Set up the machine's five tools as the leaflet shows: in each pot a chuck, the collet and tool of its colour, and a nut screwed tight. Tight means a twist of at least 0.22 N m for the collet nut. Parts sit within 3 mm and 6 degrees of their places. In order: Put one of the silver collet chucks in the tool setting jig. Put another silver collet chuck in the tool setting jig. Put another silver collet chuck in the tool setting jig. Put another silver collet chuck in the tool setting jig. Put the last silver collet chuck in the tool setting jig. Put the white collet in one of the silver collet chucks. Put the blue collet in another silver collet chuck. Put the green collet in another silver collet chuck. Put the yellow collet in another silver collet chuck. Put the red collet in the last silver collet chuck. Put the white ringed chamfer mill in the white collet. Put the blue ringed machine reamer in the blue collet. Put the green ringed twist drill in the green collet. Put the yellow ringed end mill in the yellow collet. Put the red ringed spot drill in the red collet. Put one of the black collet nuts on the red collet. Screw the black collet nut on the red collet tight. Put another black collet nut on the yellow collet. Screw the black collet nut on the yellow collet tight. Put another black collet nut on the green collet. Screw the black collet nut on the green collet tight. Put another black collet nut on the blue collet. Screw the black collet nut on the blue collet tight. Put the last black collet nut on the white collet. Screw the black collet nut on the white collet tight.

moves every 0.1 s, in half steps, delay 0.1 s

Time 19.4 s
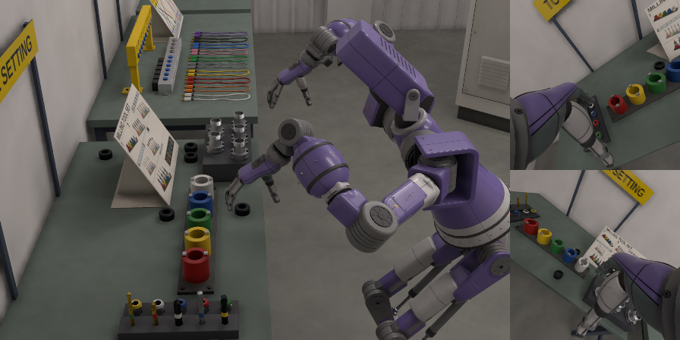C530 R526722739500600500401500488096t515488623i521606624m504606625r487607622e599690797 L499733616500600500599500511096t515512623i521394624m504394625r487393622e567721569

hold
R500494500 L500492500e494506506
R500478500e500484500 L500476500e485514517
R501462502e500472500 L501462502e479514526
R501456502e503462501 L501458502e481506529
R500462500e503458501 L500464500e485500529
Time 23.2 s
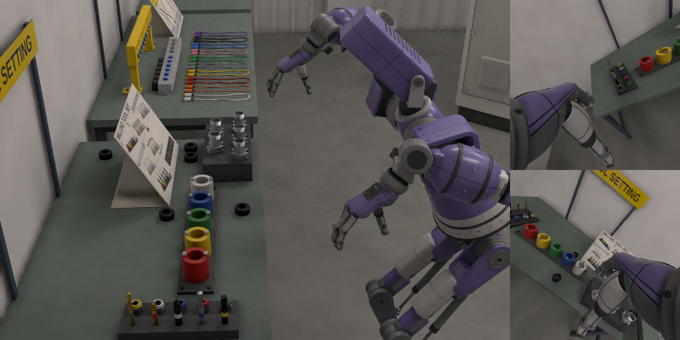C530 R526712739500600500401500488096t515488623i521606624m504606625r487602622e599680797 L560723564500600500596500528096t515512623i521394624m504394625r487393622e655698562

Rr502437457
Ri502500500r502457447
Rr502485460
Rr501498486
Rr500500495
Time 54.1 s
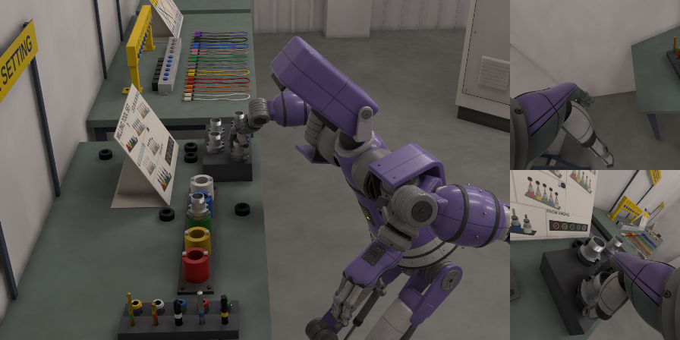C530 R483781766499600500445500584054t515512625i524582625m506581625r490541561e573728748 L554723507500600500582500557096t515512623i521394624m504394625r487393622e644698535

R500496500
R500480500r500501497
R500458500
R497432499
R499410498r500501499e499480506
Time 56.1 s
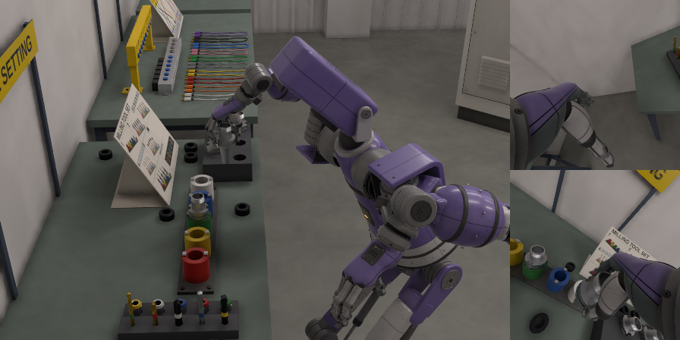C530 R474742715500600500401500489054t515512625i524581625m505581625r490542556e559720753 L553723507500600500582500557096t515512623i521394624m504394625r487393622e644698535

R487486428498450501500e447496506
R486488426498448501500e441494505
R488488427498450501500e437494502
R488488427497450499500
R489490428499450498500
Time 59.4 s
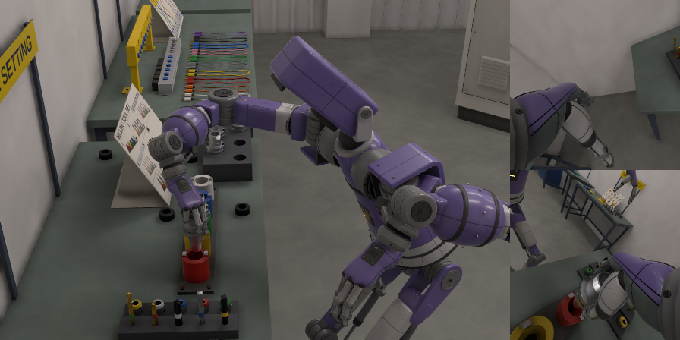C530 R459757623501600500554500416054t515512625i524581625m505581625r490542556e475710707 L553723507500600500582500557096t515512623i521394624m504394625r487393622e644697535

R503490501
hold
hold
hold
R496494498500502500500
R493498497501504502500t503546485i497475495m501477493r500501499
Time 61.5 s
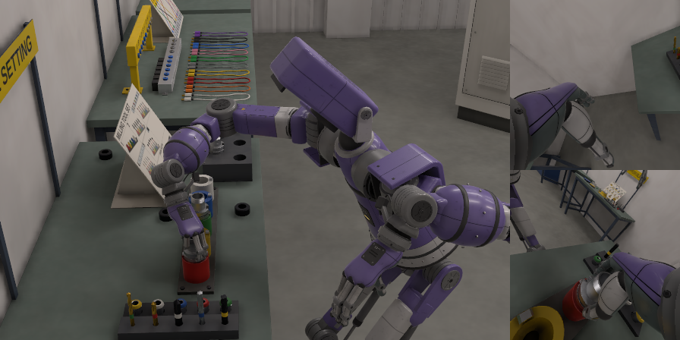C530 R458778623500600500553500415054t514512625i524581625m507581625r490543555e475718706 L554723507500600500582500557096t515512623i521394624m504394625r487393622e644698535

hold
R501504502t502525496i499487499m500488498
Rt501500500i500499500m500499500
R501502502t500499500i500501500m500501500
Rt500499500i500502500m500501500
R501500502t500499500i500502500m500502500
R500494500t500496500i500505500m500504500r500499501
R500476500t501490499i500510500m500511500r500498505
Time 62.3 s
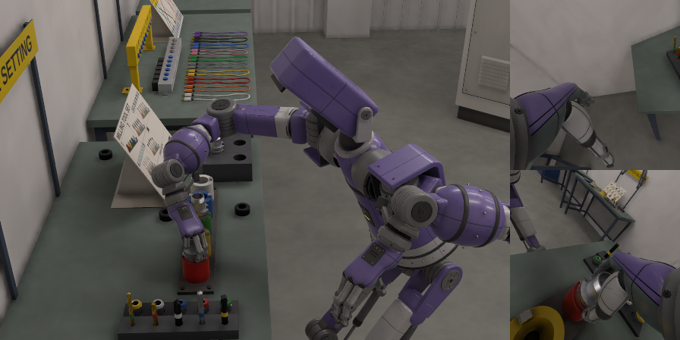C530 R458778623500600501553500415062t514508625i524585625m506585626r490543556e475718706 L554723507500600500582500557096t515512623i521394624m504394625r487393622e644698535

R500454500t501490500i500512500m500513500
R500432500t501494500i500507500m500508500r500498509
R500422504500502500500t500499500i500501500m500501500r500499506e504464509
R501424523500512500500i500498500m500497500
R503438548500524500500t500501500i500498500
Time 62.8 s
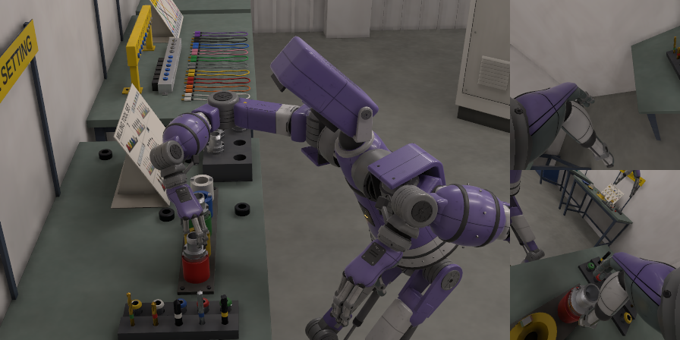C530 R458760625500600500549501413079t515500624i524595626m506595626r490540565e477710709 L554723507500600500582500557096t515512623i521394624m504394625r487393622e644698535

R502454577500536500500r500500501
R501466597500544500500
R503478605499550498500
R504486602499552498500
R504488602502554499500
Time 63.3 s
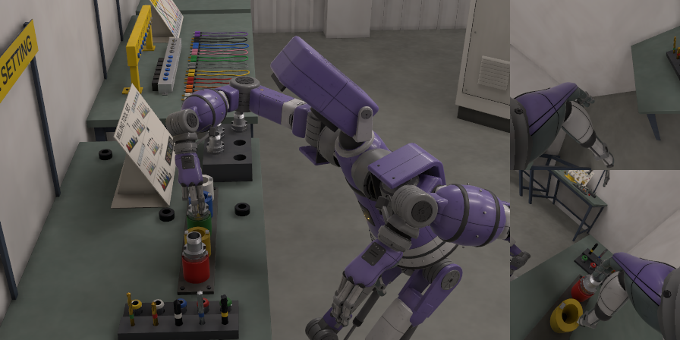C530 R459752650500600500510500401078t515500624i524594626m506593626r490540566e495710734 L554723507500600500582500557096t515512623i521394624m504394625r487393622e644698535

R502490599502556499500
R501492594500556500500
R503494593500556500500
R504494590500554500500e587514539
R503496586502554499500e579516530
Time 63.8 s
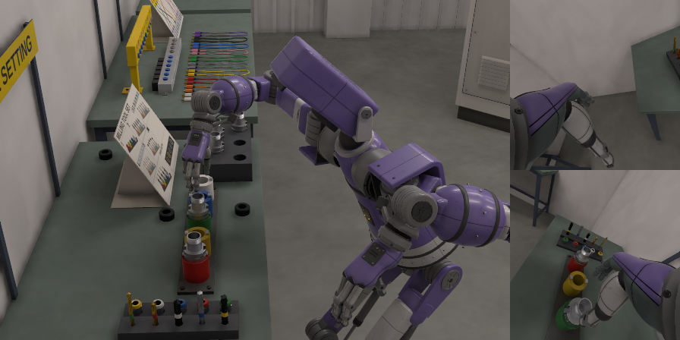C530 R459750675500600499459499409078t515500624i524594626m506593626r490540566e520712749 L554723507500600500582500557096t515512623i521394624m504394625r487393622e644698535

R502496584502556499500e575514523
R502496584500556500500e573510517
R503498586501556502500e571512514
R502500584503556501500
R501500583502554499500
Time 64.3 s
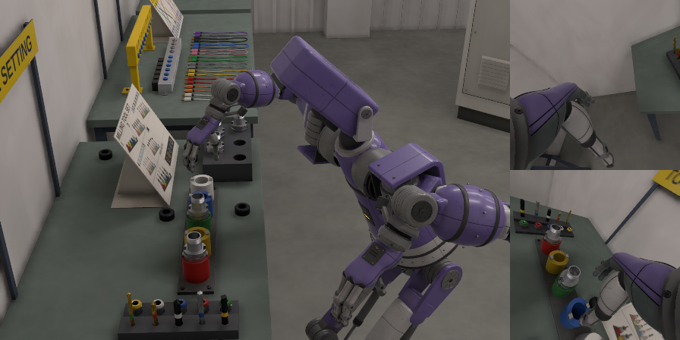C530 R460749698500600500419500442078t515500624i524594626m506593626r490540566e539715753 L554723507500600500582500557096t515512623i521394624m504394625r487393622e644697535

R502500584502554499500
R503500582500554500500
R502500584501556502500e539502498
R502502584503556501500e532502498
R503502586502556499500e528500499
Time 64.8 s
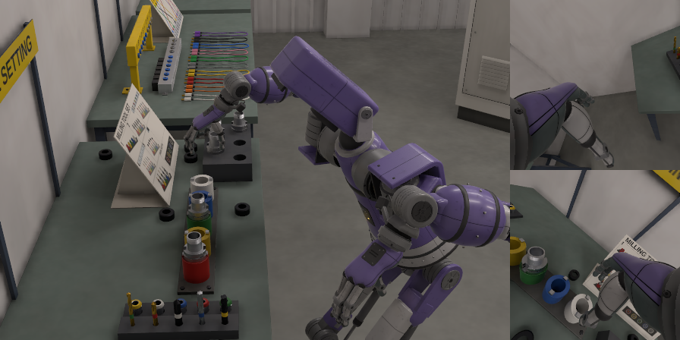C530 R460749721500600500401500490078t515500624i524594626m506593626r490540566e552715754 L554723507500600500582500557096t515512623i521394624m504394625r487393622e644698535

R501502587500556500500e521500499
R501504590500556500500 Le499502498
R502506592502554499500
R504506595503554501500
R503508598503556501500
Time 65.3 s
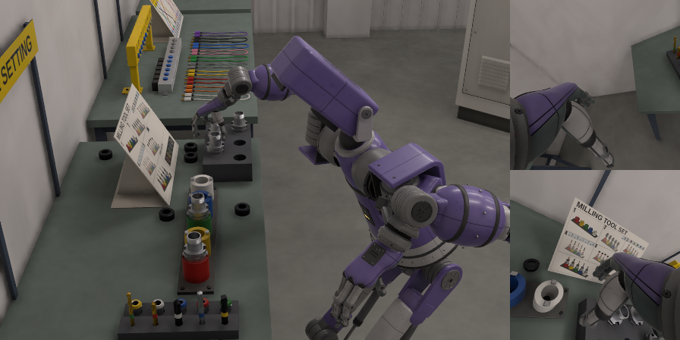C530 R461750745500600500408500540078t515500624i524594626m506593626r490540566e556715753 L554723507500600500582500557096t515512623i521394624m504394625r487393622e644698535

R503512605502556499500
R502516606502552499500e487500501
R501518602502548499500
R501524590503542501500
R502528573503532501500
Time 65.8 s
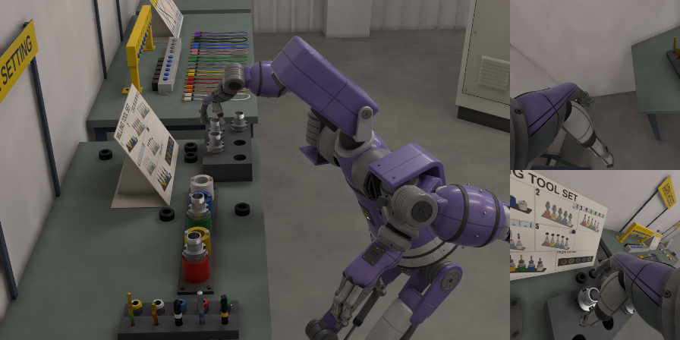C530 R461755773501600500437501577078t515500624i524594626m506593626r490540566e553714754 L554723507500600500582500557096t515512623i521394624m504394625r487393622e644698535

R500530545500520500500
R500530522500510500500
R499518506
R500506500
hold
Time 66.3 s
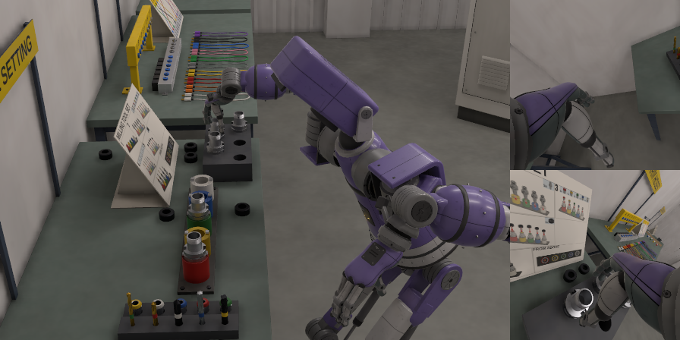C530 R461761779500600500445500583078t515500624i524594626m506593626r490540566e551714754 L554723507500600500582500557096t515512623i521394624m504394625r487393622e644698535

hold
R500500500500502500500
hold
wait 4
R500502500
hold
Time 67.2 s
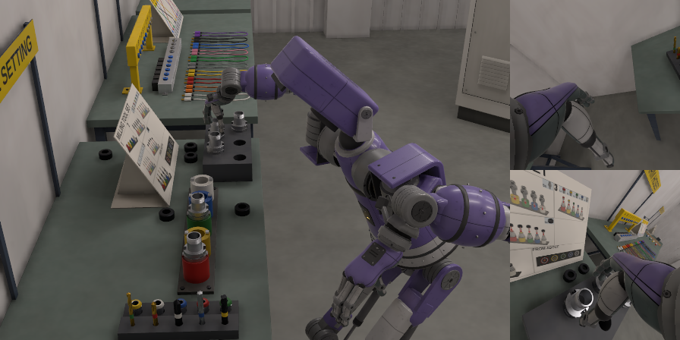C530 R461761779500600500445500584078t515500624i524594626m506593626r490540566e551714754 L554723507500600500582500557096t515512623i521394624m504394625r487393622e644698535

hold
hold
R498518497t500504500i500496500m500496500
R498536494t500511501i499495501m500495500r500500499e500512500
R498546494t500502500i500499500m500499500r500499500
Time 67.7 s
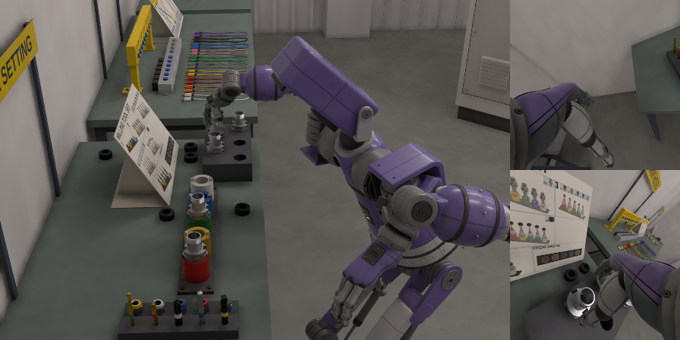C530 R461764778501600500445500584071t515504625i524590626m506590626r490540566e551715754 L554723507500600500582500557096t515512623i521394624m504394625r487393622e644698535

R499550498t500505500i500498500m500497499r500499500
R500554500t501518499i500491500m500490499r500500498
R500554500t500501500i500498500m500497500r500501500
R500546500t500502499i500497499m500495500
R501536502t499502499i500498499m500495500
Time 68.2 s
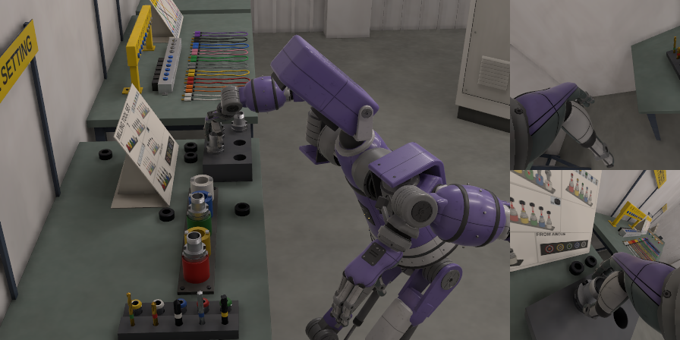C530 R461777778500600500445500584060t515511625i524586626m506585625r490541564e549716754 L554723507500600500582500557096t515512623i521394624m504394625r487393622e644697535

R500526500t500499500m500499500
R497510499t501507500i500496500m500496499
Rt503525496i499488499m500488497r500500498
Rt504542489i498480498m499480495r500500497
Rt505545486i498478497m499478494
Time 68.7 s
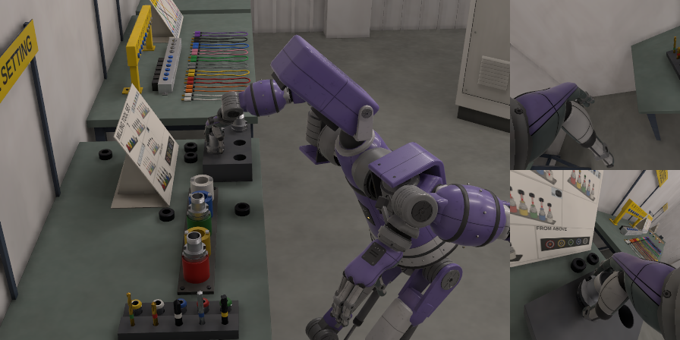C530 R461781778500600500445500584055t515513624i524583625m506583625r490541564e549716754 L554723507500600500582500557096t515512623i521394624m504394625r487393622e644697535

Rt505546485i498476496m499476494r500500497
Rr500500497
hold
Rr500500497
hold
R498488501e502506499
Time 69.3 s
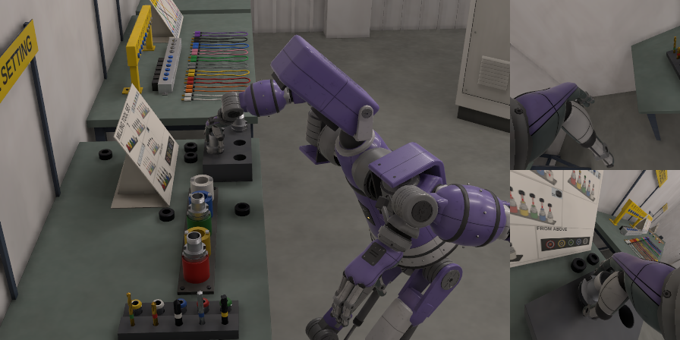C530 R461781778500600500445500584054t515513624i523583625m505582625r490541560e549716754 L554723507500600500582500557096t515512623i521394624m504394625r487393622e644697535

R498470501r500501497
R497444499
R499422498501500502500
R501414497501498502500r500501499
R500406496500494500500e507490500
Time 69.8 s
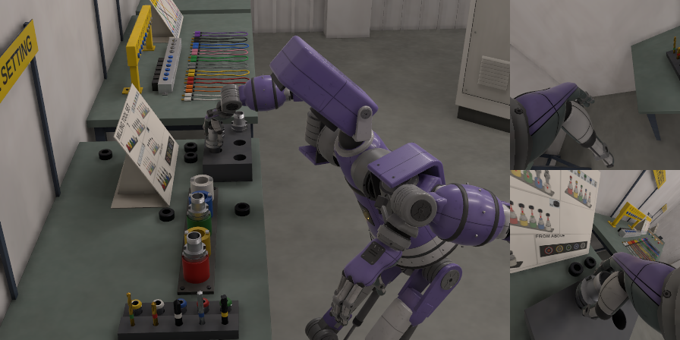C530 R461770778500600500445500584054t516513625i524583625m505582625r490542556e551715754 L553723507500600500582500557096t515512623i521394624m504394625r487393622e644698535

R499412484500484500500e509498499
R499418462500472500500
R500430438500462500500
R495434422501454502500
R496448417500450500500t502545485i498475496
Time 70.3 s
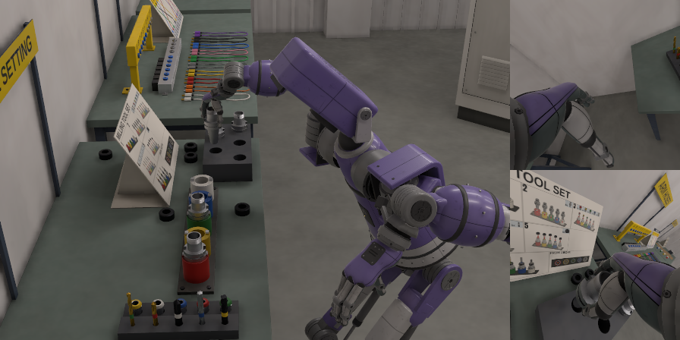C530 R461750769500600500427500568054t516513625i524583625m505582625r490543556e554713754 L554723507500600500582500557096t515512623i521394624m504394625r487393622e644699535

R497458418500448500500
R498464420500448500500e500508500
R498468420498448501500
R496472424498450501500
R496474424498448501500
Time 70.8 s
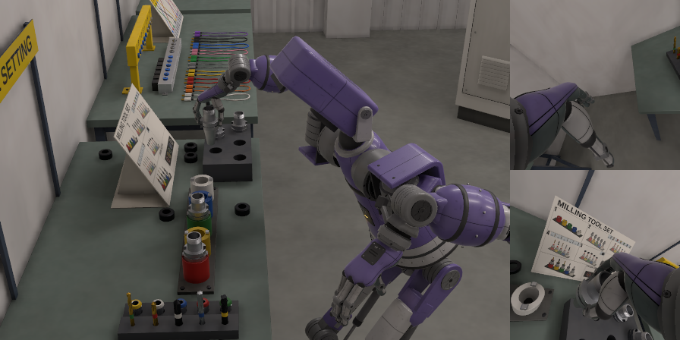C530 R460742747500600501404500527054t514513624i524583625m505582625r490543556e555714754 L553723507500600500582500557096t515512623i521394624m504394625r487393622e644698535

R496476424498448501500
R497478426497450499500e475506502
R497480428499450498500e471508502
R498482430500450500500e468508502
R498484430498450501500
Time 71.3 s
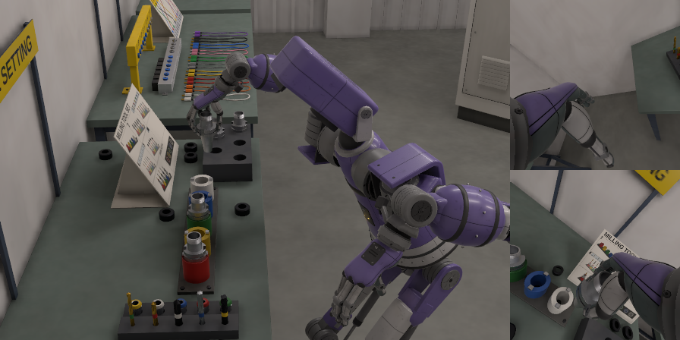C530 R459738728500600501402500480054t514513624i524583625m505582625r490543556e549716754 L553723507500600500582500557096t515512623i521394624m504394625r487393622e644698535

R498484430498448501500
R499486432500450500500
R499486432499450498500
R498488430499450498500
R497490428498450501500e449500495
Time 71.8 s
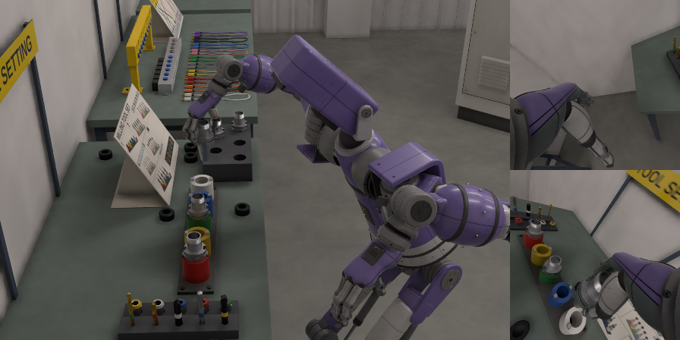C530 R459736709500600501422500437054t514513624i524583625m505582625r490543556e538714753 L553723507500600500582500557096t515512623i521394624m504394625r487393622e644697535

R498492430498450501500e444500491
R499490432500450500500
R498492427499448498500
R497496426499450498500
R497498426500450500500
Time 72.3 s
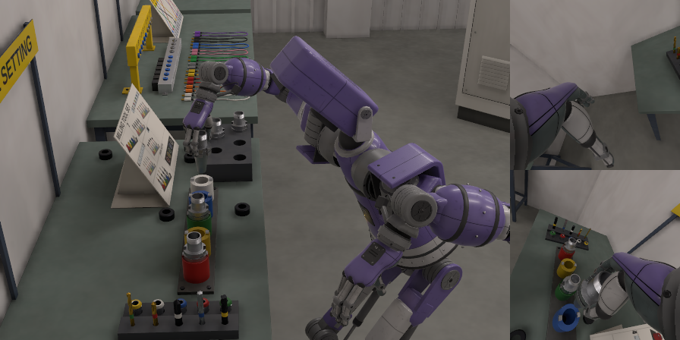C530 R458736690500600500460500408054t514513624i524583625m505582625r490543556e522712750 L553723507500600500582500557096t515512623i521394624m504394625r487393622e644698535

R499498425498450501500
R499502425498450501500
R498506423500450500500
R497510418500450500500
R499514417500450500500
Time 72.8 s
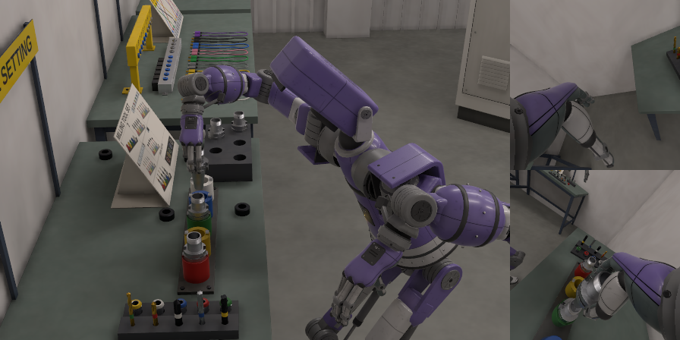C530 R457739669500600500507500400054t514513624i524583625m505582625r490543556e502709740 L553723507500600500582500557096t515512623i521394624m504394625r487393622e644698535

R498524420498452501500e429492446
R498534420498454501500e433492441
R498542437500460500500
R501546457500468500500t505546484i497475495m501476493
R501542476498478501500
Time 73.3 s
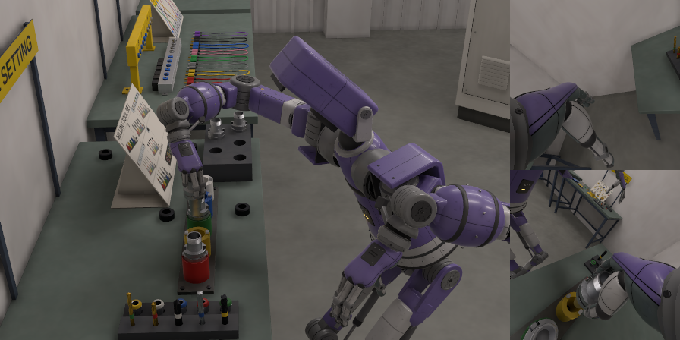C530 R456750650500600500547500412054t514513624i524583625m505582625r490543556e487709725 L553723507500600500582500557096t515512623i521394624m504394625r487393622e644698535

R502530492498488501500
R502516499500494500500
hold
hold
hold
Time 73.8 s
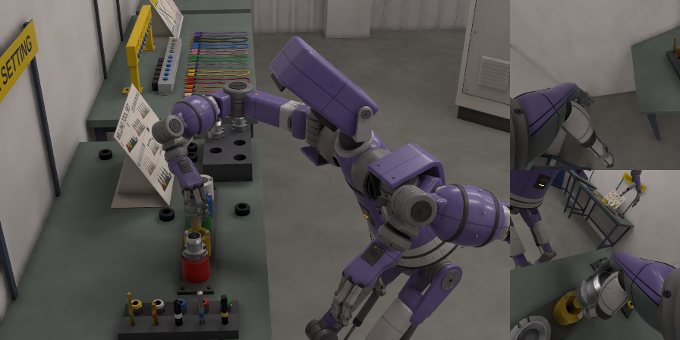C530 R457757648500600500554500416054t515513624i523583625m506582625r490543556e485711724 L553723507500600500582500557096t515512623i521394624m504394625r487393622e644698535

R500492500
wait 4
R503492501
R503490501
hold
hold
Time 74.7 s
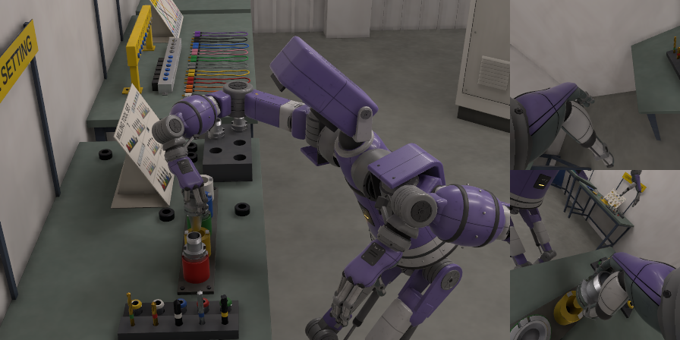C530 R457757648500600500554500416054t515513624i523583625m506582625r490543556e485711724 L553723507500600500582500557096t515512623i521394624m504394625r487393622e644698535

R502492499
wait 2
R501494502
R500498504501502497500
R500512504
R501528502
R502540499
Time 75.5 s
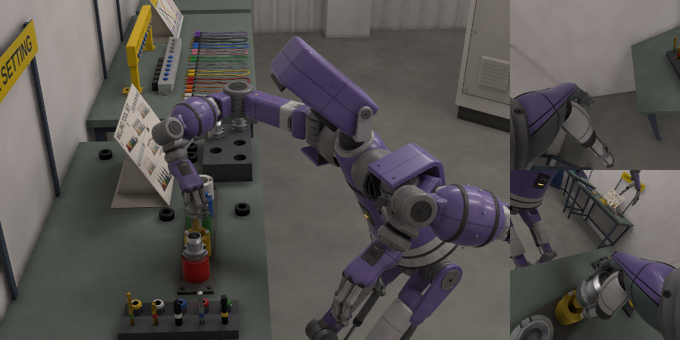C530 R457761648501600500553499415054t515513624i523583625m506582625r490543556e486712724 L553723507500600500582500557096t515512623i521394624m504394625r487393622e644698535

R502544499
R502542499
R502538499e498506497
R500526500e498502497
R501516502e499502498
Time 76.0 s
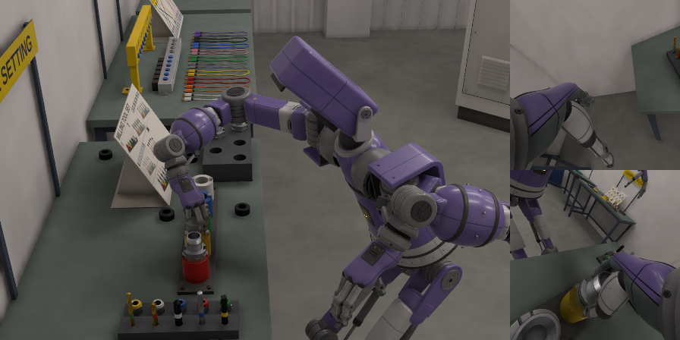C530 R457774648501600500554499416054t515513624i523583625m506582625r490543556e485716723 L553723507500600500582500557096t515512623i521394624m504394625r487393622e644698535

R501510502e500504500
R503508501e499504498
R502506499e499502498
R502506499e499502498
Re500502500
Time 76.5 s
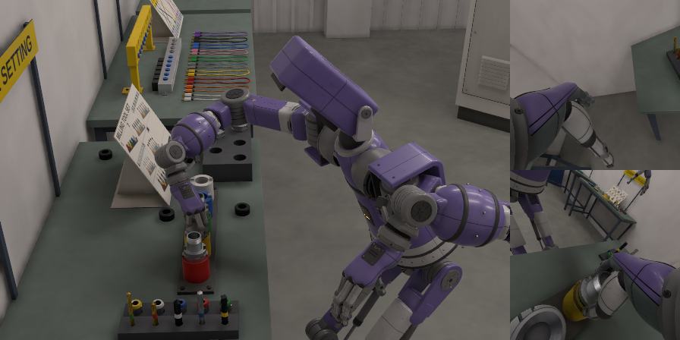C530 R457778648501600500553499416054t515513624i523583625m506582625r490543556e485717723 L553723507500600500582500557096t515512623i521394624m504394625r487393622e644698535

hold
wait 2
R500504500t502525496i498487499m500488498
Rt500501500i500499500m500499500
R500502500t500499500i500501500m500501500
R500502500t500499500i500502500m500502500
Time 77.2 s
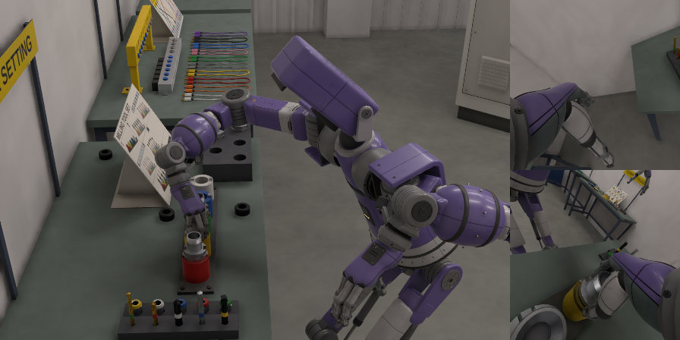C530 R457778648501600500553499415057t515511625i524583625m506583625r490543556e485717723 L554723507500600500582500557096t515512623i521394624m504394625r487393622e644698535

R500500500t500499500i500502500m500502500
R500494500t500497500i500504500m500504500
R500476500t500490499i500509500m500509500r500498504
R501454502t500488499i500512500m500512500r500497506
R501432502t500492500i500508500m500508500r500498508
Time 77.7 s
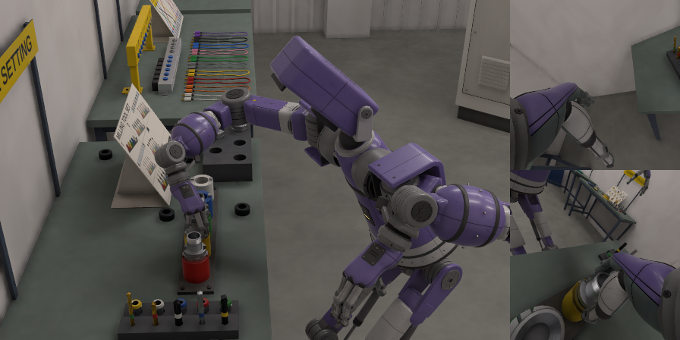C530 R457775648501600500553499415071t515504624i524591626m506591625r490541558e485716724 L554723507500600500582500557096t515512623i521394624m504394625r487393622e644698535

R500418504500502500500t500498500i500502500m500502500
R500424526502512499500i500497500m500497500r500500504e517472522
R500436552502522499500m500497500
R502454580500534500500
R503468600500542500500
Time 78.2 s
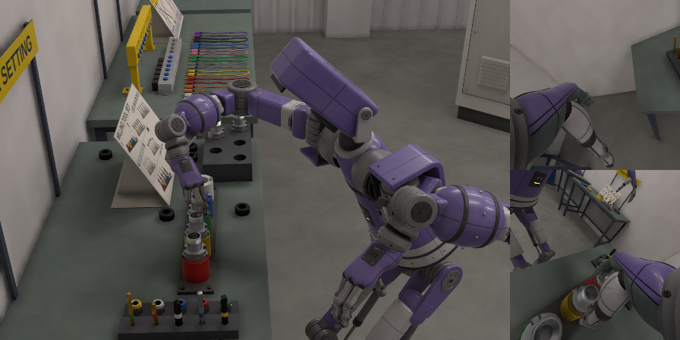C530 R457756656501600500543500410079t514500624i524594626m506593625r490540565e493711733 L554723507500600500582500557096t515512623i521394624m504394625r487393622e644698535

R504480607500546500500
R503484608500550500500
R503488608500552500500
R503490605500554500500
R502492603502556499500
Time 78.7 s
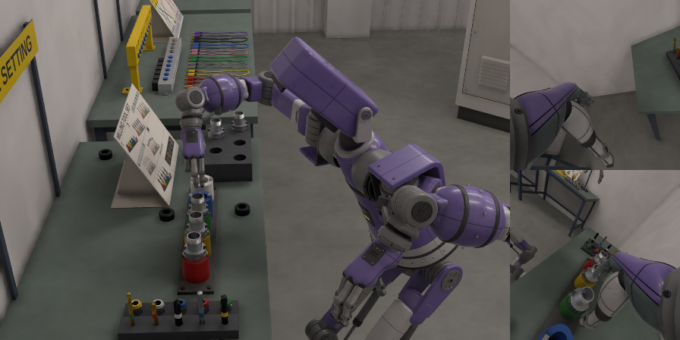C530 R458751684500600499499499400078t514500624i524594626m506593625r490540566e518712748 L554723507500600500582500557096t515512623i521394624m504394625r487393622e644698535

R502494603502556499500
R502496596500554500500
R503496593500554500500e574506514
R503496593502556499500e563508509
R502496596503558501500
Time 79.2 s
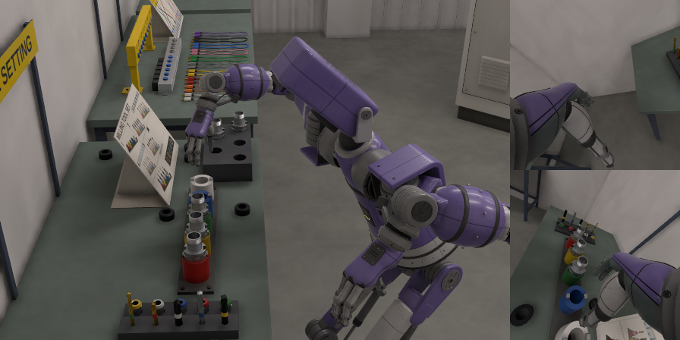C530 R458749711501600499448499414078t514500624i524594626m506593625r490540566e539713754 L554723507499600500582501557096t515512623i521394624m504394625r487393622e644697535

R502500592503556501500
R503500593500556500500
R502500592500556500500
R502500592503556501500e537494498
R502500596503556501500e534494497
